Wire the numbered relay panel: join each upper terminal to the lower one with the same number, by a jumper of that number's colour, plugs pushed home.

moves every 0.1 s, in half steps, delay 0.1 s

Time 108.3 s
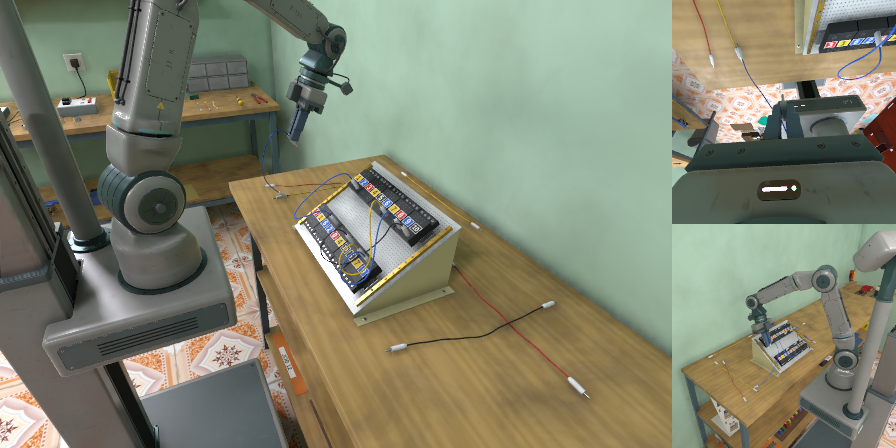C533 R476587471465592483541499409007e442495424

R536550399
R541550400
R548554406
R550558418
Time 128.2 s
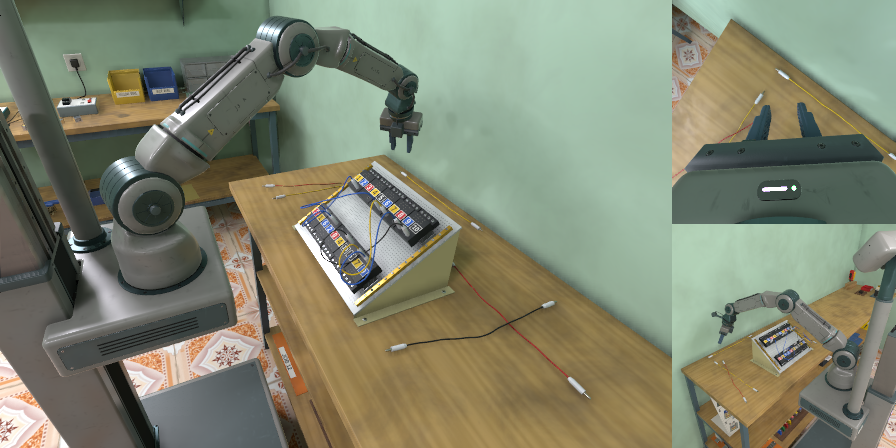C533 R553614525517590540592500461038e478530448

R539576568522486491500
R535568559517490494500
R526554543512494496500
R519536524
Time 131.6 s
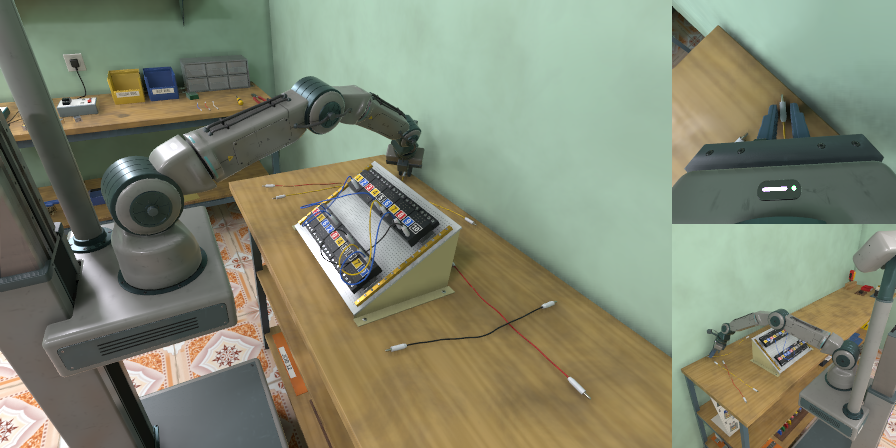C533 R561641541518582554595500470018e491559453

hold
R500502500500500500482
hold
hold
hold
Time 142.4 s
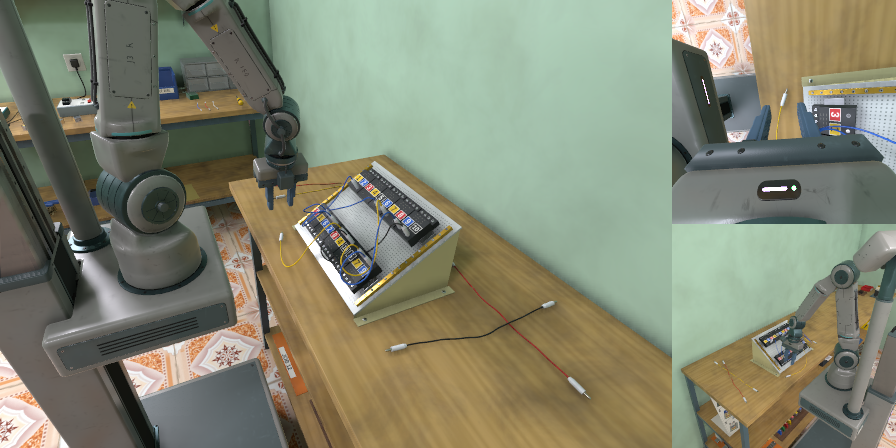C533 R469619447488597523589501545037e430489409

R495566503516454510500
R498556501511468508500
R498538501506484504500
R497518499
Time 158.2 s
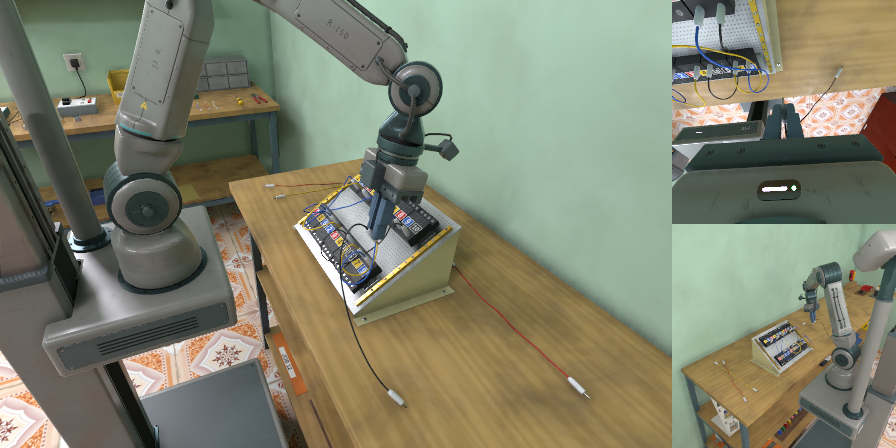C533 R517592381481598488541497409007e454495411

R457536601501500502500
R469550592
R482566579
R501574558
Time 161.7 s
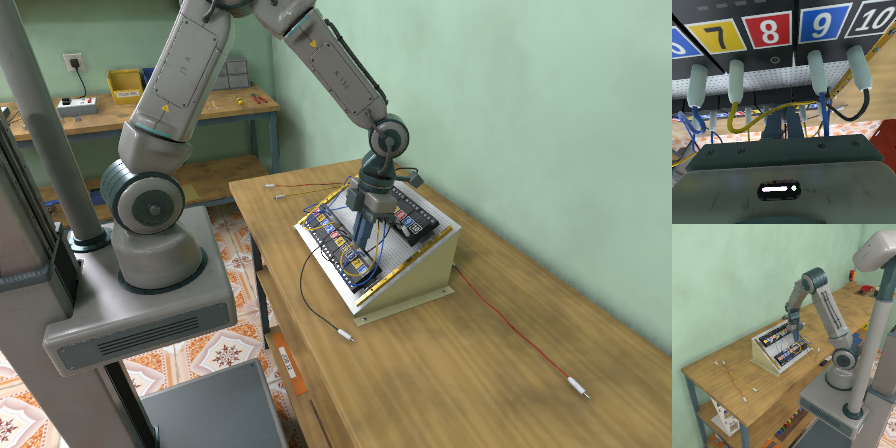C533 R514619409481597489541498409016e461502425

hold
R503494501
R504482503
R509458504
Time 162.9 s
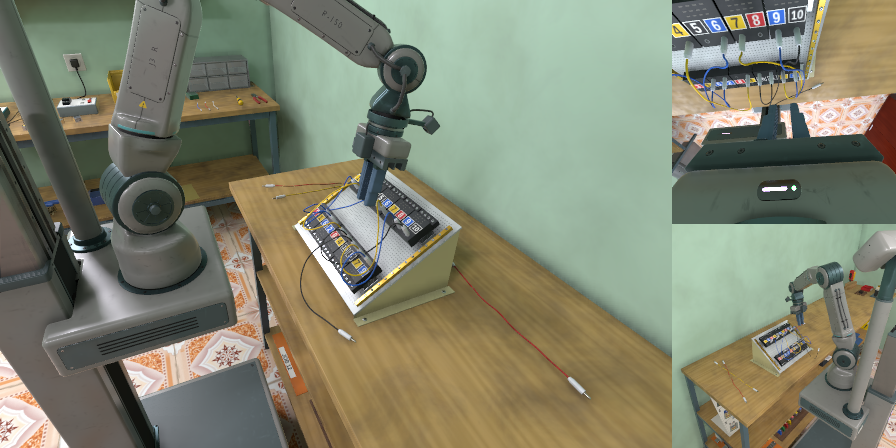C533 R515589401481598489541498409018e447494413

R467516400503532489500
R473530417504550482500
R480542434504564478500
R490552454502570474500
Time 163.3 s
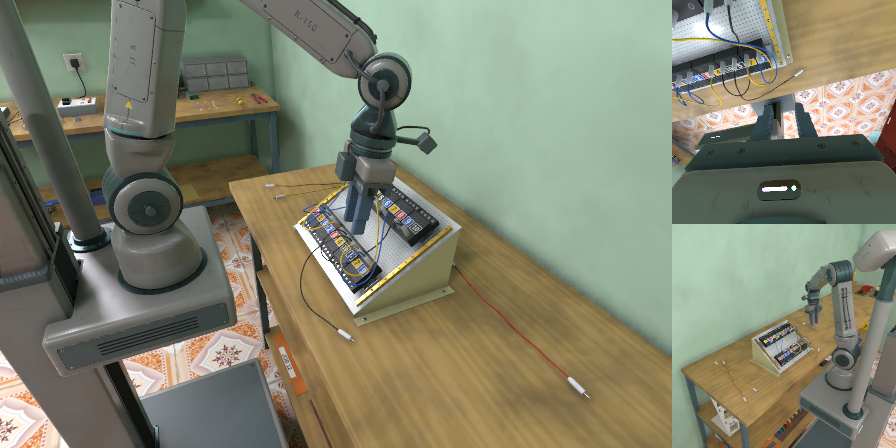C533 R509591381486599495522498402031e442491405

R496556466499574471500
R498558474494574471500e496500505
R499558480491574473500
R503560483487574475500
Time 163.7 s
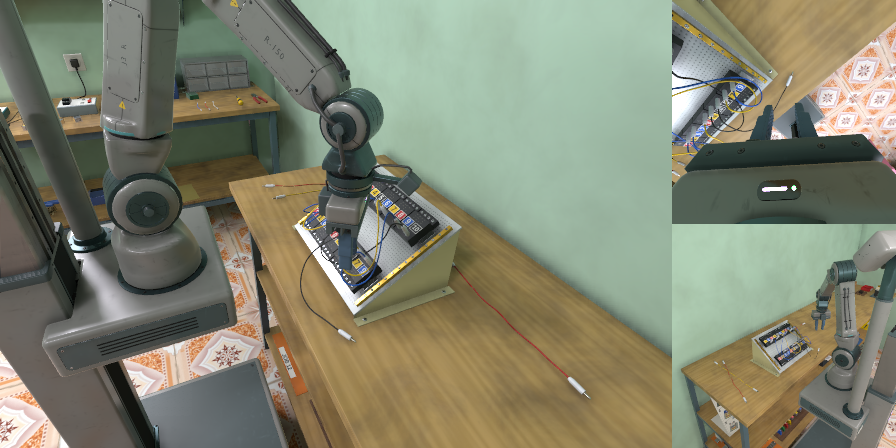C533 R507602373503600498471499404031e440491403

R502562486485574476500
R502566486483574480500
R502570490481574480500
R501574493481566485500
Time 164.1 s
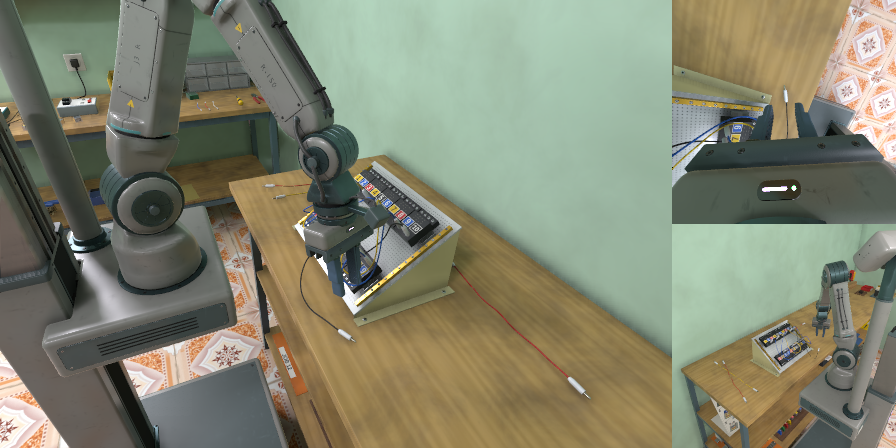C533 R507614370515597483427499431031e446493411

R499576494483556489500
R497566495487538493500
R498546496492520497500
R500524500
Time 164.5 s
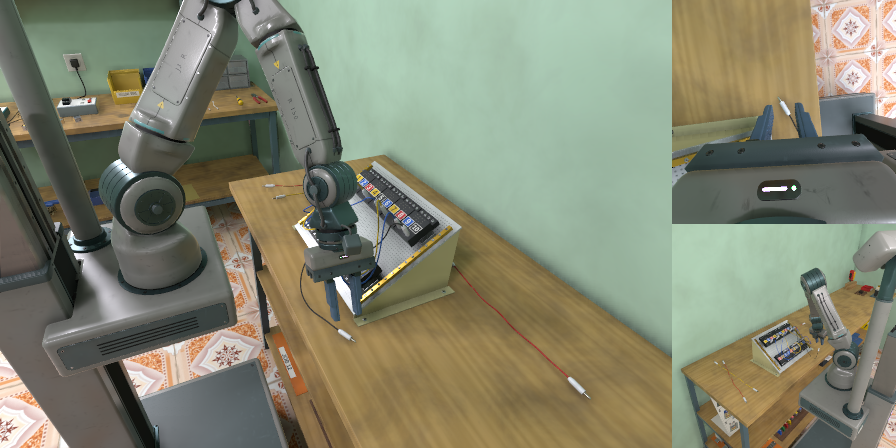C533 R507629369513593466406500465031e462504427

hold
hold
hold
R498518501
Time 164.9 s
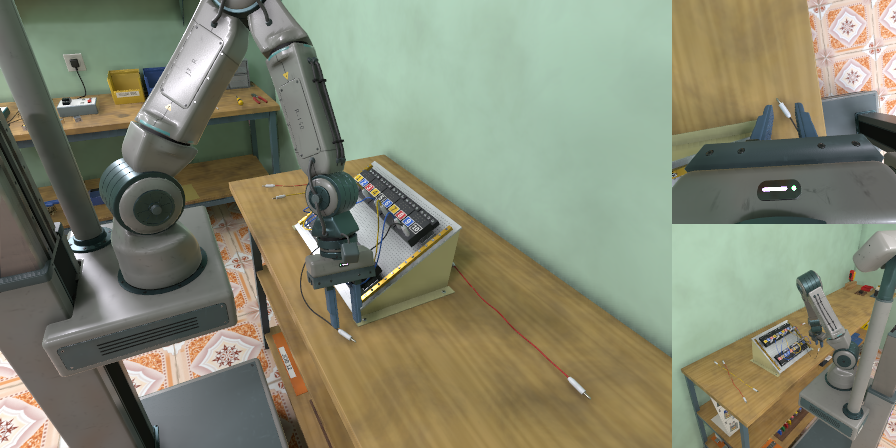C533 R507632369512593464405500467031e465507429

R498536501503502501500
R498542501
R500534500
R500524500
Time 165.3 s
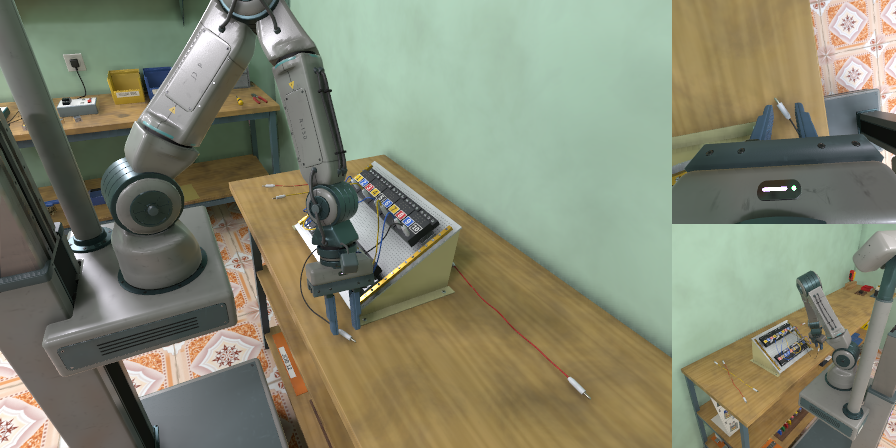C533 R507637369511593465405500468031e470509426

R500514500
R500506500
hold
hold
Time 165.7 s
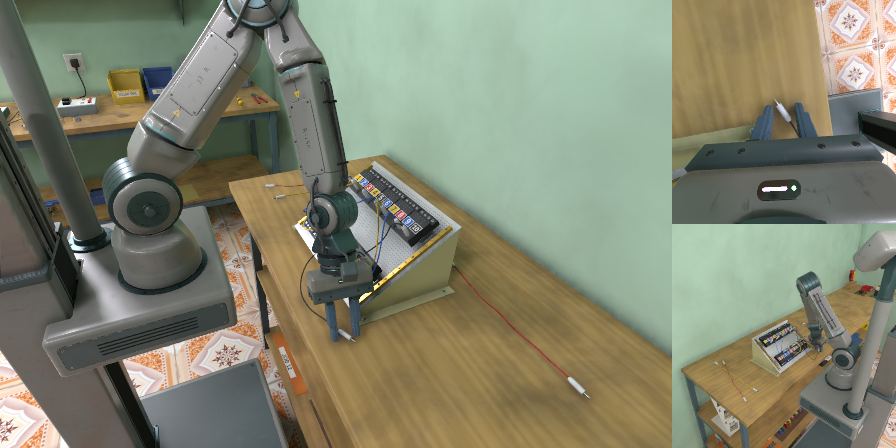C533 R507641369512593465405500468030e473510424

R500500500500500500470
hold
hold
hold
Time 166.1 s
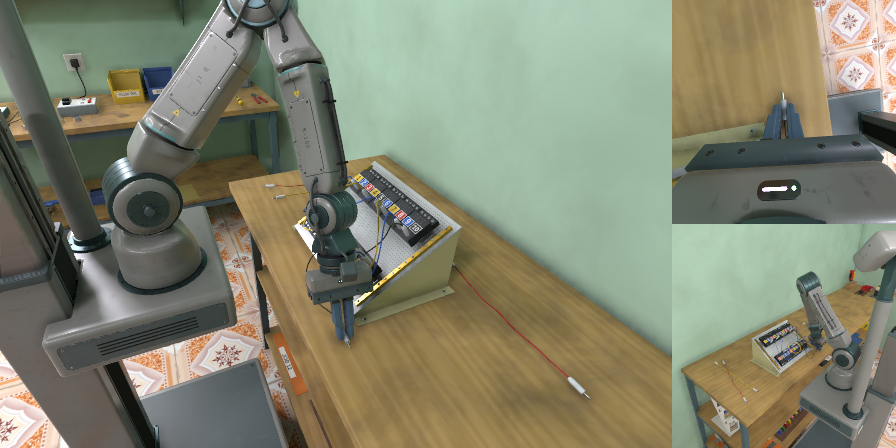C533 R507641369512593465405500468007e473510425

hold
hold
R500490500
R501474502503496501500
R503444505506488504500
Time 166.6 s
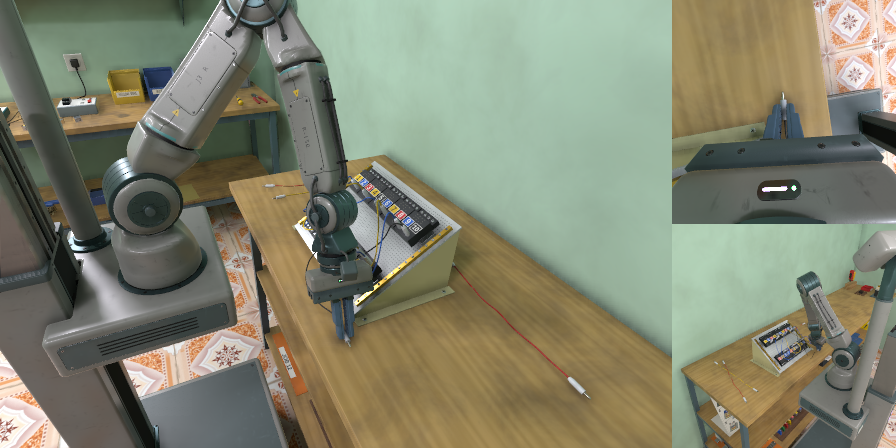C533 R507640369512593465405500468007e472510425

R507418510512478505500
R514400520520466508500
R516394528524456512500
R519394533527448518500
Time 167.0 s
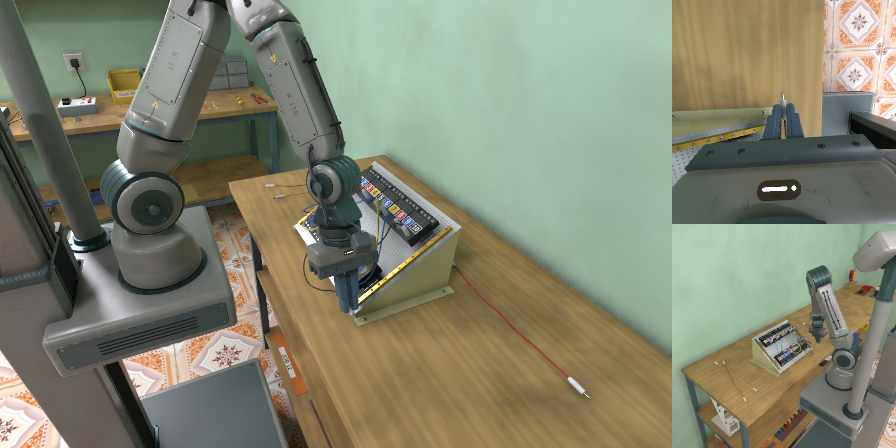C533 R509623372513597477413500451007e459500420

R517398538527442522500
R515406546524440526500
R513416556523440527500
R510430571520442530500e508504507
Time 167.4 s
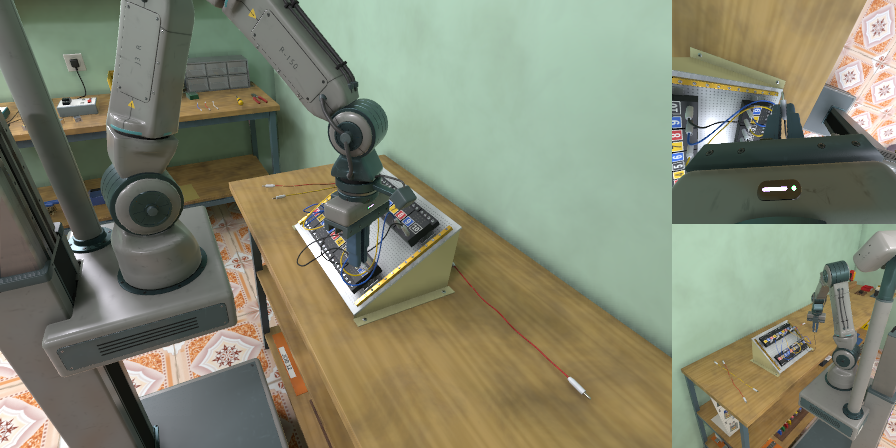C533 R512603380502600498439499421007e445492408

R505444580518442531500e524510521
R501460589515440533500
R498470593511440535500
R496480598507440537500
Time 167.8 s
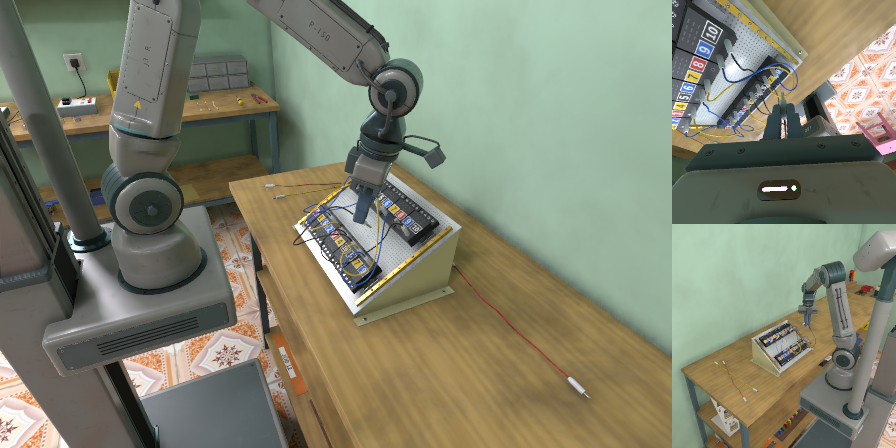C533 R513592396479598505476500403007e448493411

R496484601503442537500
R495488604500444536500
R499494604497446533500
R509512597495450530500
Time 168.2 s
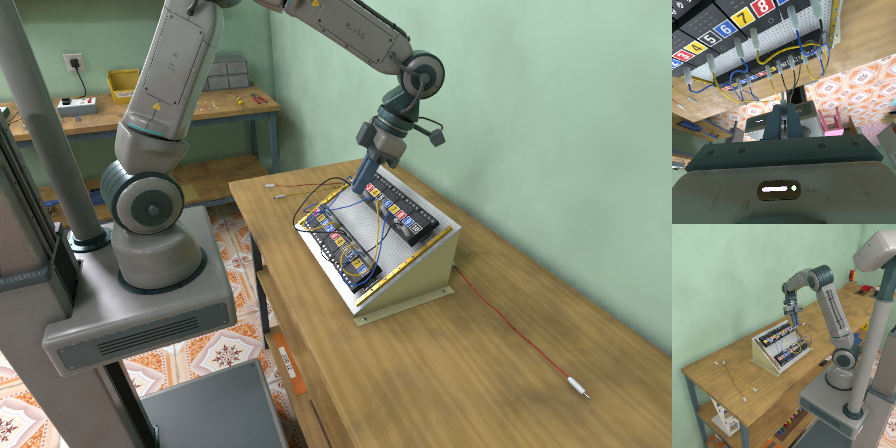C533 R512589417456589493516500401007e456499421

R520530587492458524500
R530548563495472516500
R533556542497484508500
R527546518500494504500
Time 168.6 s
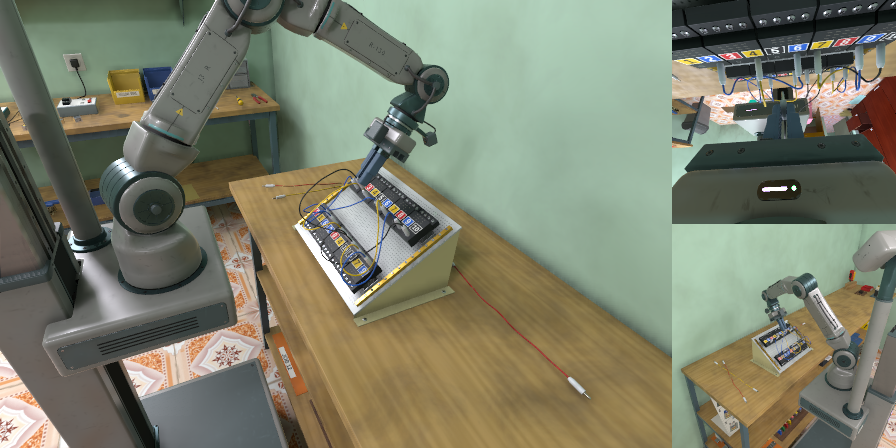C533 R516595432447581476541500409007e466509433

R517530507
R508512503
hold
hold
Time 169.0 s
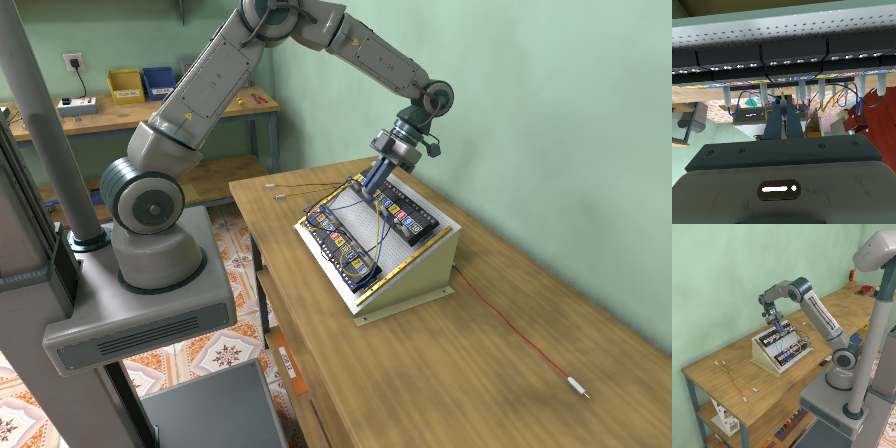C533 R519601434446580475542500409007e472515437

hold
hold
hold
hold
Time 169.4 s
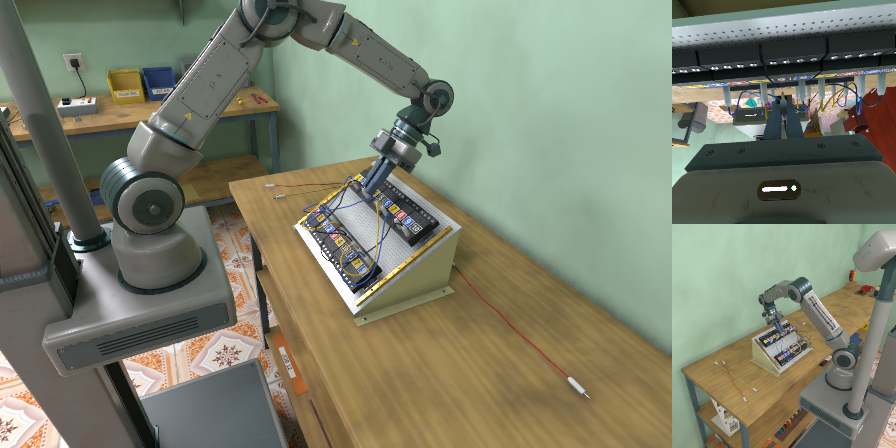C533 R519601434446581475542500409007e472515436

hold
hold
hold
hold
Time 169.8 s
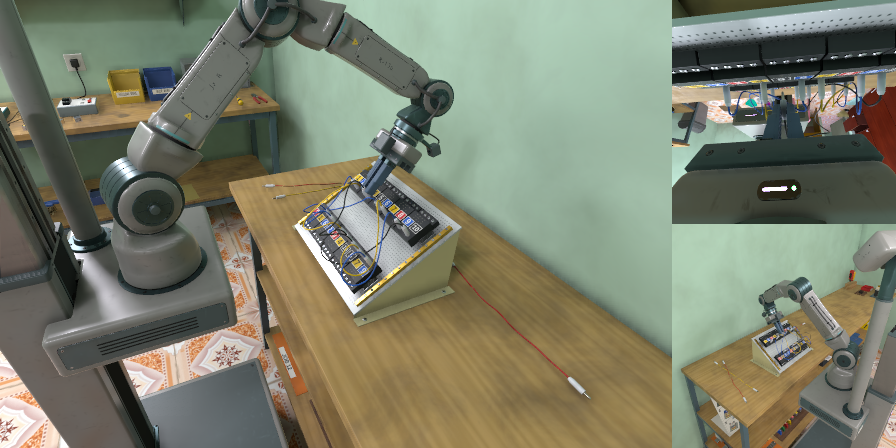C533 R519601434446581475542500409007e472515436

hold
hold
hold
R505508502498500501500
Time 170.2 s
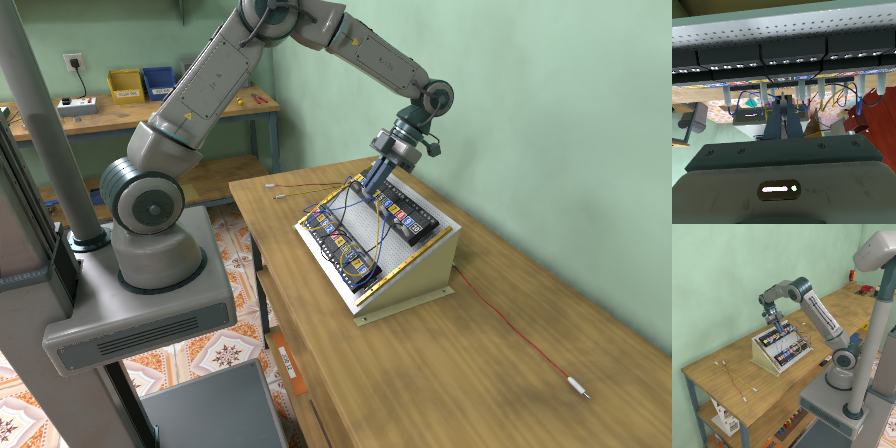C533 R519601434446581475542500409007e472515436

R510514502
R511516503
R508510503
R505508502
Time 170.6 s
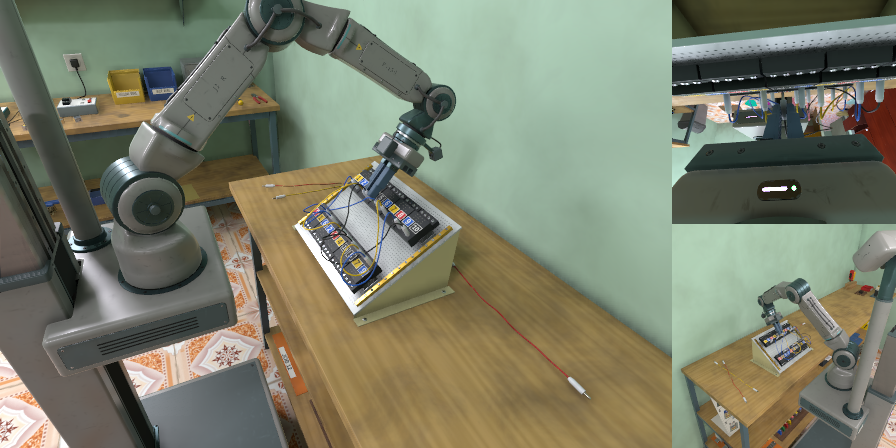C533 R521603435446580475542500409007e474517437

R506510504
R509516504
R512520505
R513522504
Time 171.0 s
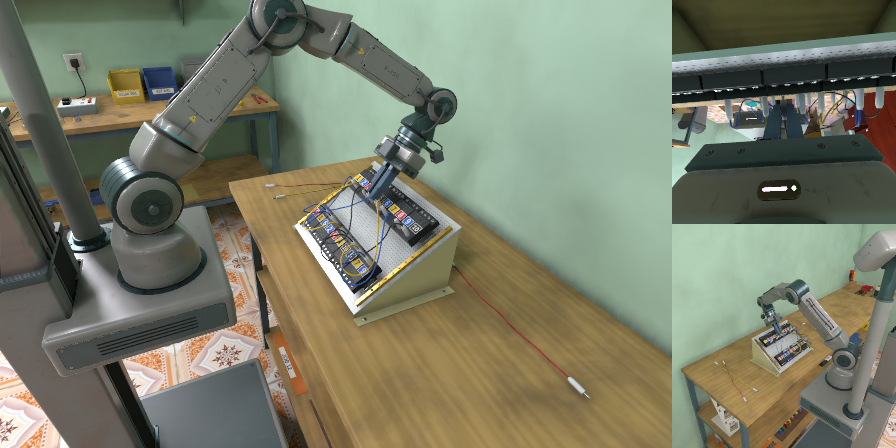C533 R522605435445580475542500409007e475519438

R513522504
R511518503
hold
hold
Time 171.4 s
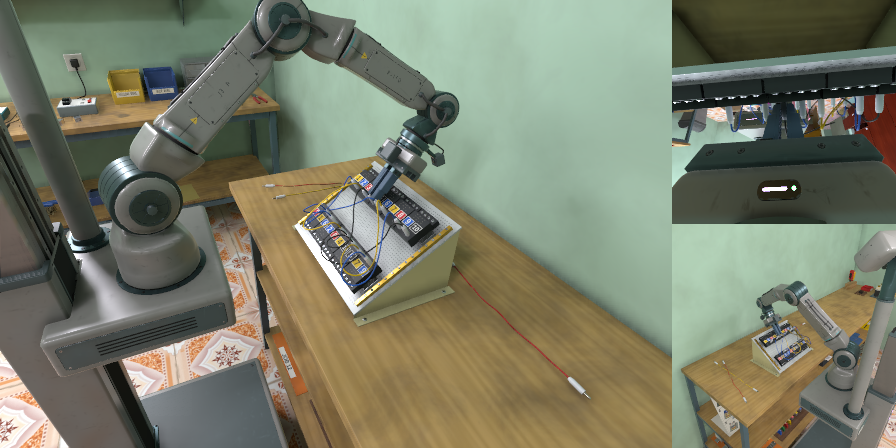C533 R522606435444579474542500409007e477521439

hold
R505508502e490496507
R500500500e486490503
R499498498
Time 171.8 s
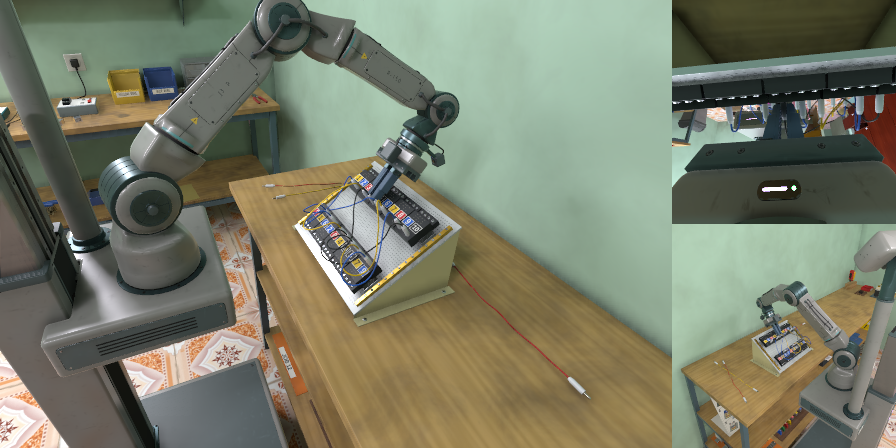C533 R522606435444579474542500409007e477521439

hold
hold
R500498500500500500510
hold
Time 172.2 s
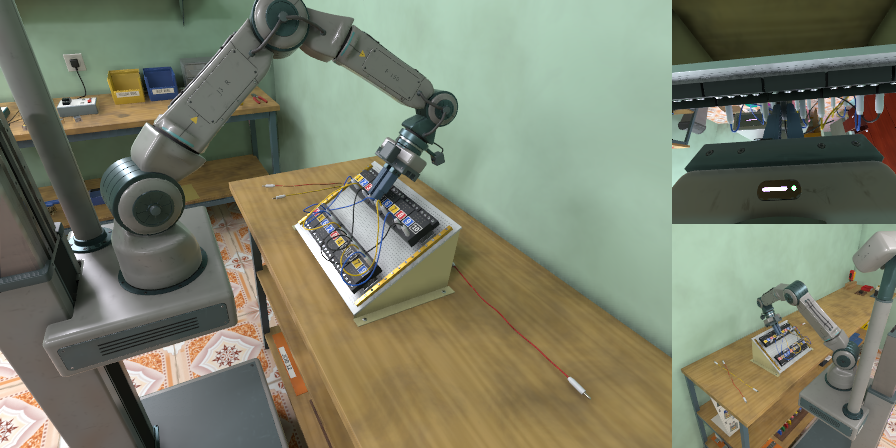C533 R522606435446580475542500409007e476520439

hold
hold
R502498499
R507490501
R516478505
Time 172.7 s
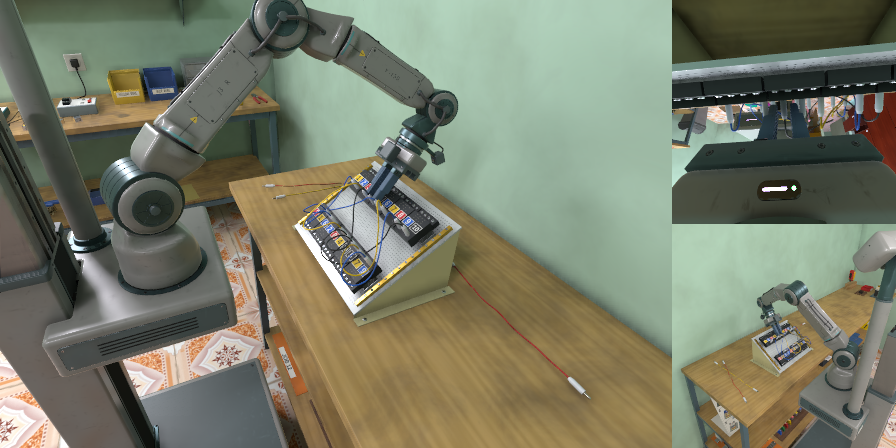C533 R522606435446580475542500409017e476520439

R532456506499502498500
R550436501502504495507
R562430477505512488500
R568440449508520480500
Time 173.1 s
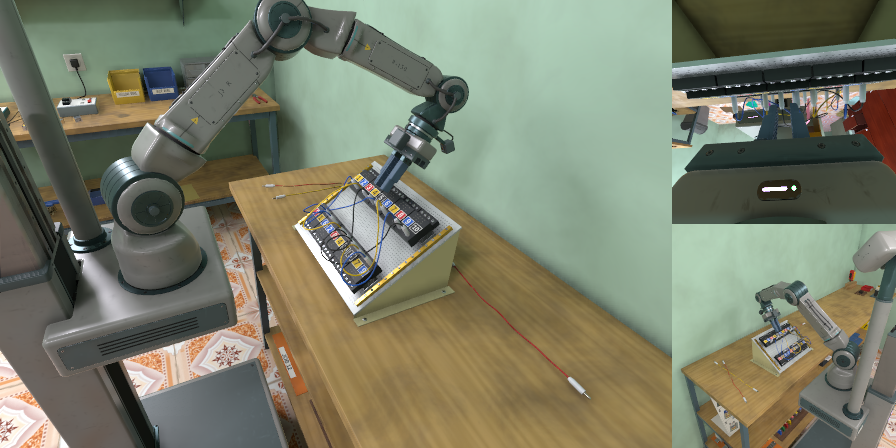C533 R528598436447581475541499409022e477521438

R572458425509526473500
R574476413509530469500
R576490407507534465500
R577496404506538463500
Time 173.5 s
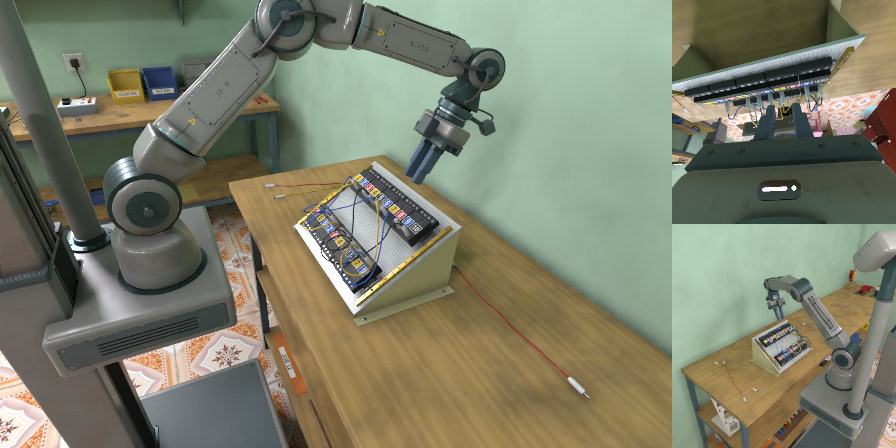C533 R543588424458590489525499403024e481519428

R577500404503540458500e504488460
R579502404501540454500e501488466
R580506401499542453500
R580508398494544454500
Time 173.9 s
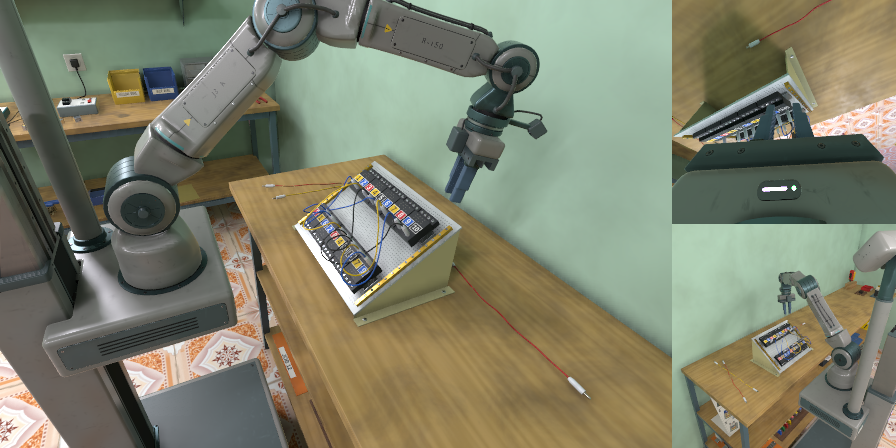C533 R559588405483599500498499400024e483517419

R580516398490546454500
R578526402485544454500
R573542402483544455500
R570554404480544456500
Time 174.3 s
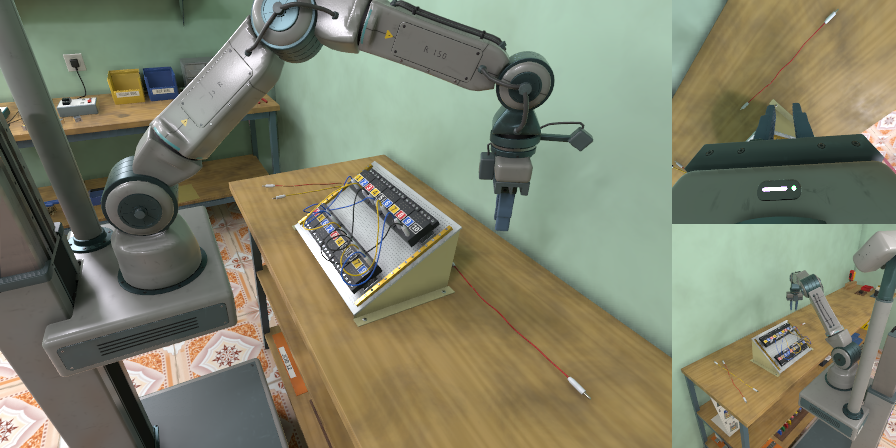C533 R575591384514599495467500405024e484517414

R564566411477542460500
R561572417475540464500e543562536
R555582423474538466500
R549586425474536471500
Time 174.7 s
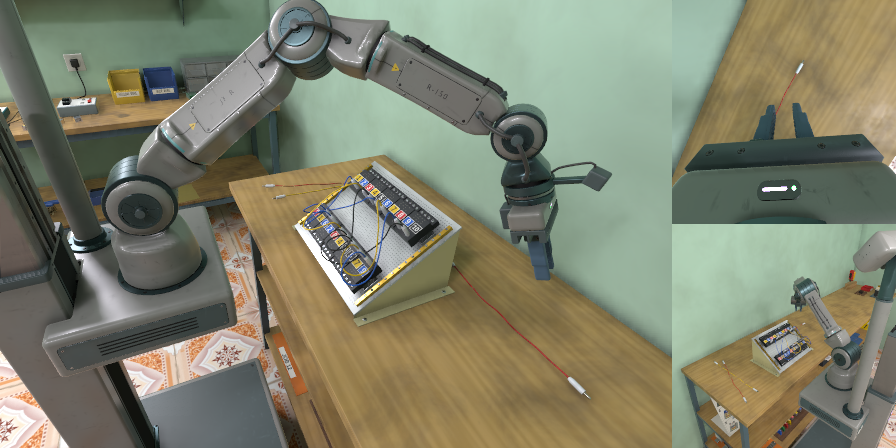C533 R588603366536590474441500419024e491525417

R545590430476532474500
R542588433477528478500
R536582443481522485500
R531572455486516489500
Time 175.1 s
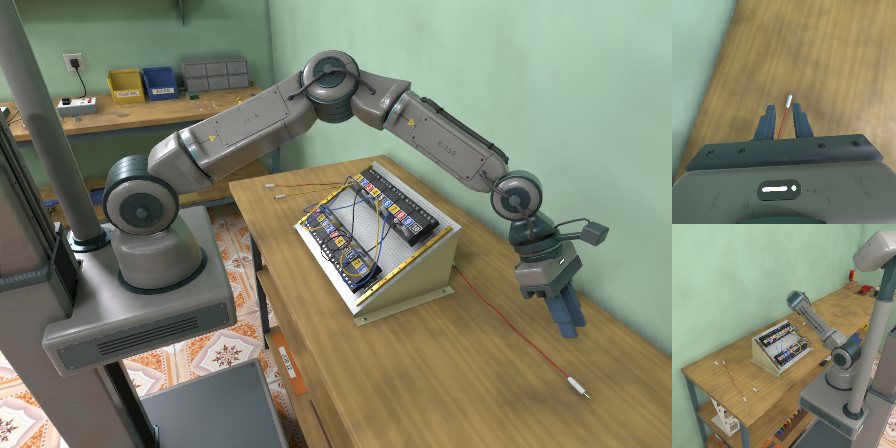C533 R598620351543576451424500435024e502545423

R522550468
R513532482496502497500
R505512493
hold
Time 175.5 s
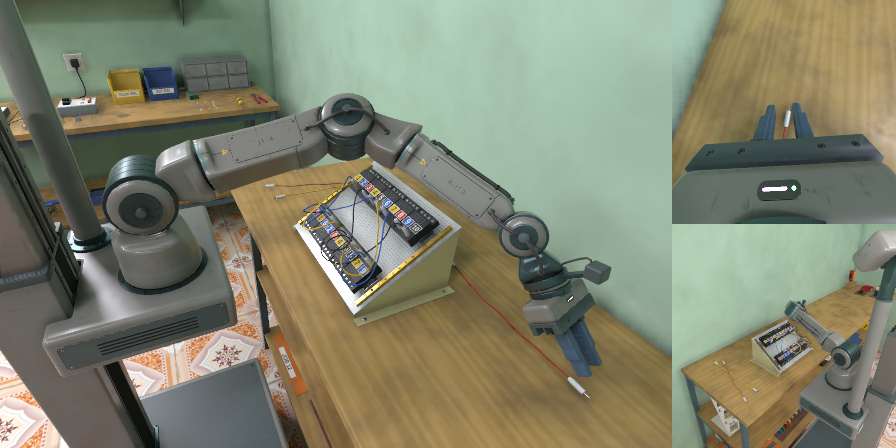C533 R603630344542571443420500440024e507560421

hold
hold
R496520502
R495538503500502500500
R496544502
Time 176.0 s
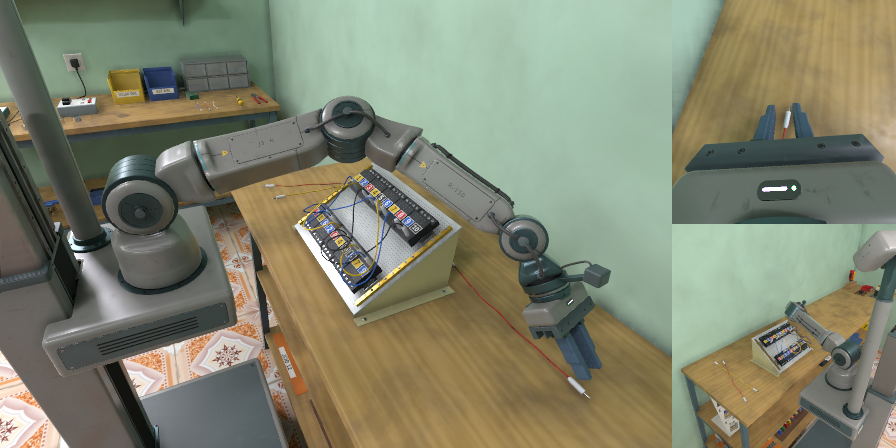C533 R603632344542571443420500440024e507561421

R500534500
R499524498
R499516498
R500506500
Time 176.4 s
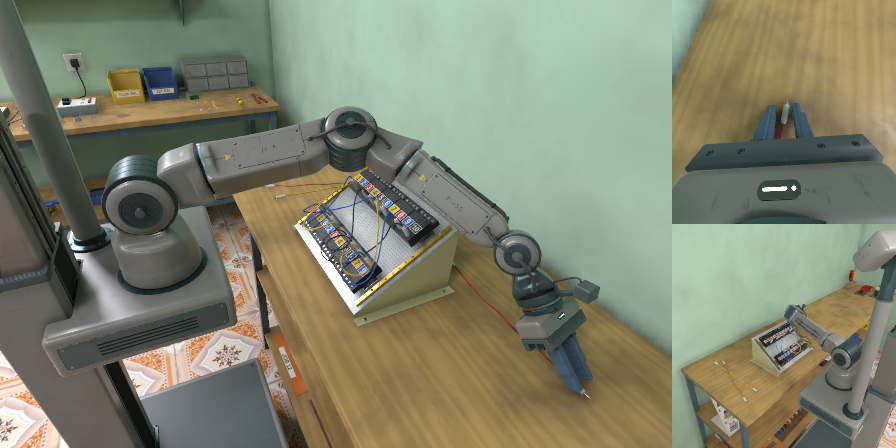C533 R602639344542571443419500441024e508566421

hold
hold
R500502500500500500476
hold
hold
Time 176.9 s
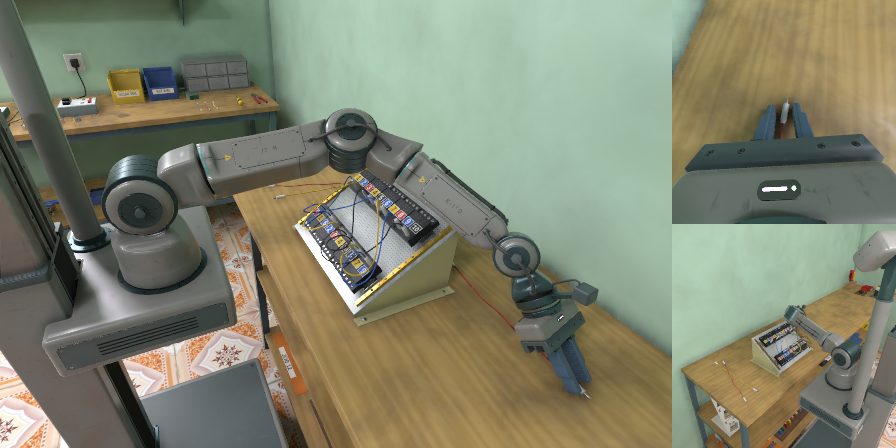C533 R602640344542570443419500441011e508566422

hold
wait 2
R501490502
R501474502501498502500
R498442510505492504500
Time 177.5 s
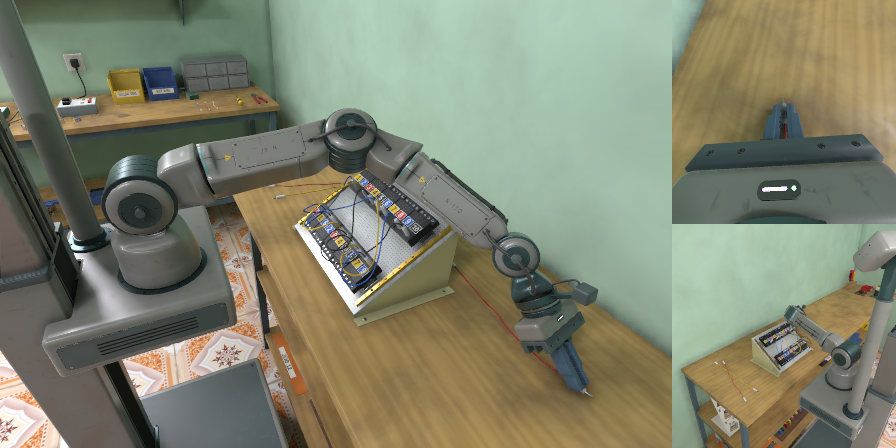C533 R602640344542570443419500441007e508566422

R494418519508486507500
R490400532513480509500
R485398546515474512500
R480398557517468516500
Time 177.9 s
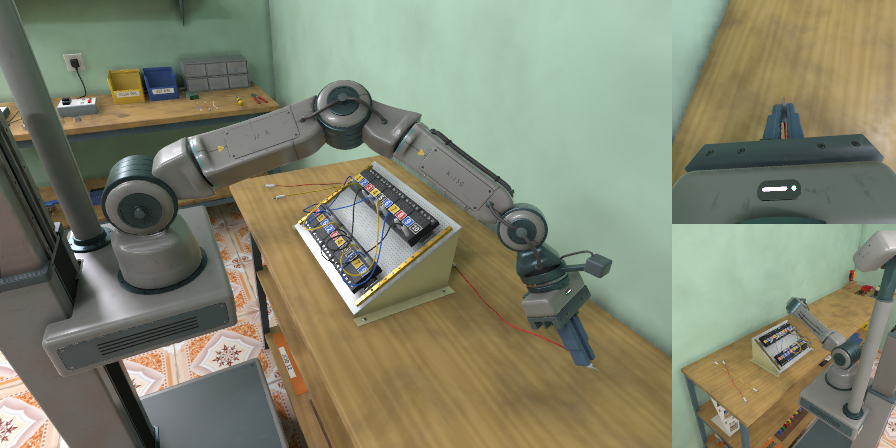C533 R601625347543575450425500434007e505551419

R478400563516466519500e454404476
R476402562516464523500e457420473
R476404564517460525500e461434468
R474400563516458528500
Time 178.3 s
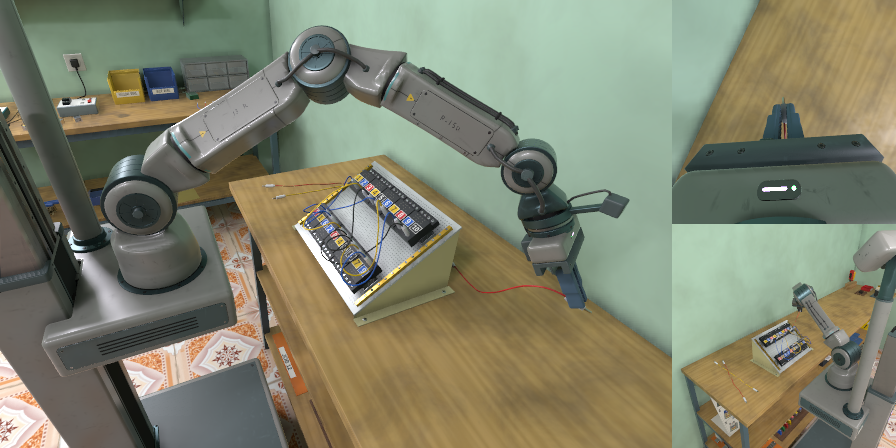C533 R597605359543585469442499419007e495531414

R470402560515458528500
R462402553513458529500
R450406543512456532500
R430414522508456534500
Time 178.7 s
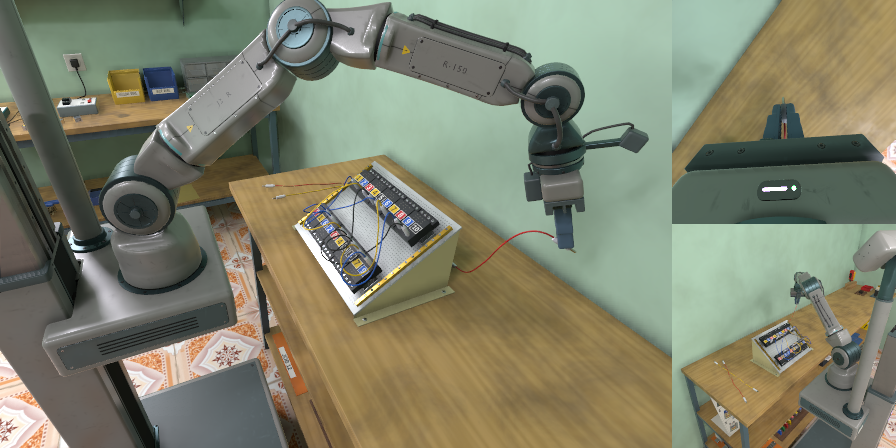C533 R591586371532594488468499405007e489521408

R413428502506456533500
R401448477503458532500
R393466458501458533500
R392486443499460532500
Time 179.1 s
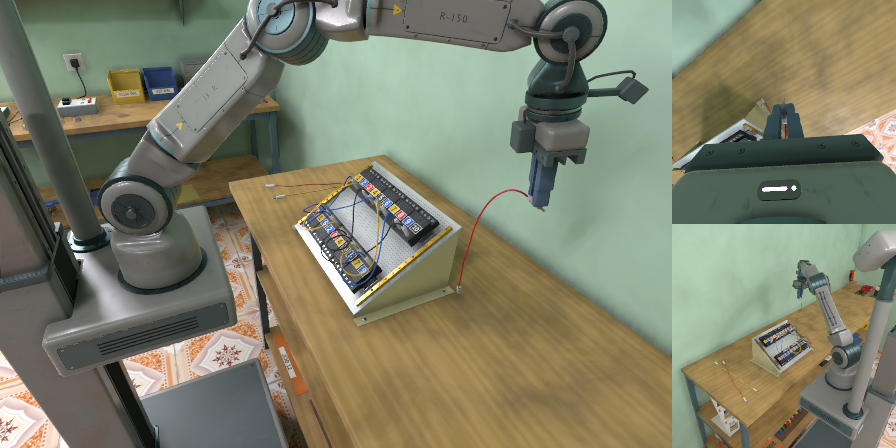C533 R575570373512599499498499400007e484515402

R394498433496462531500
R394504429494466528500e472478490
R397508427493468526500
R398512433493472522500
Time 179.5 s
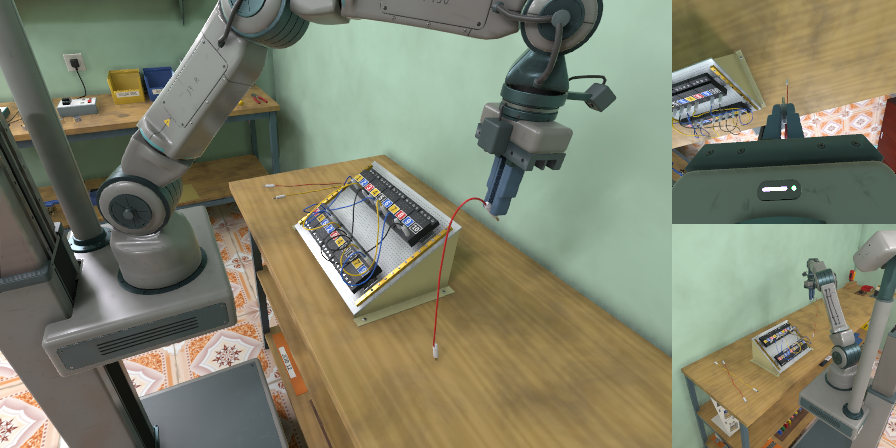C533 R554569360493600498525500403007e478509397

R400516445491478518500
R407528485495484512500
R420538528497492508500
R434542568497496504500
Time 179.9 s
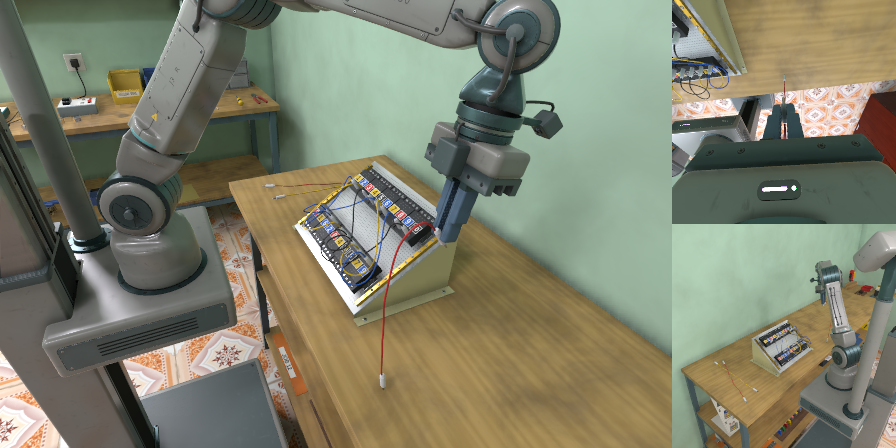C533 R534572350482598491540499409007e468502397

R444538589
R449530602
R452526603
R451528602
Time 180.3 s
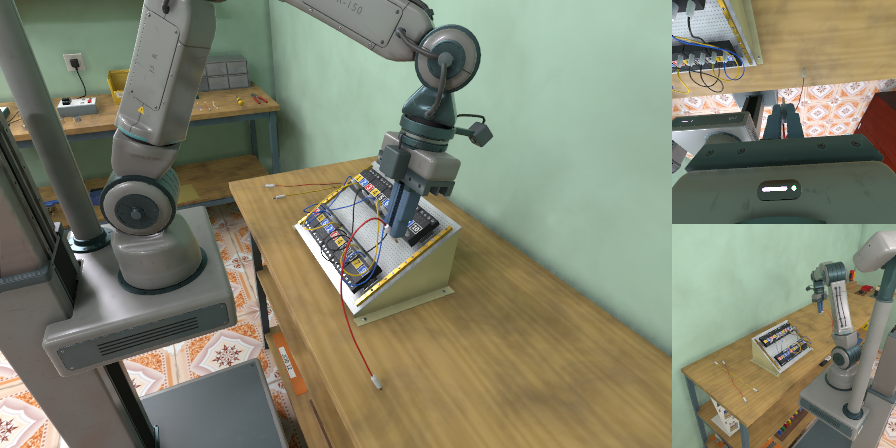C533 R522580366481598489542499409007e455495402

R450532600
R449540598
R450546595
R450550595
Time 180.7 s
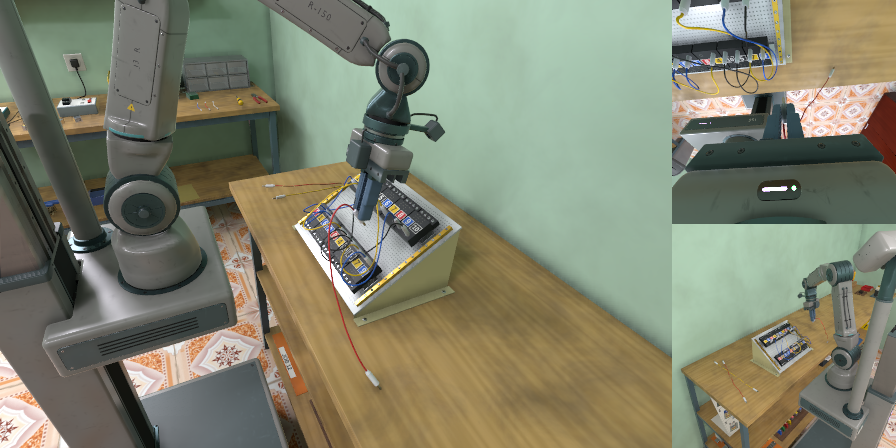C533 R511586386481598489542499409007e444492404

R453548596
R455546597
R462544601
R478550597
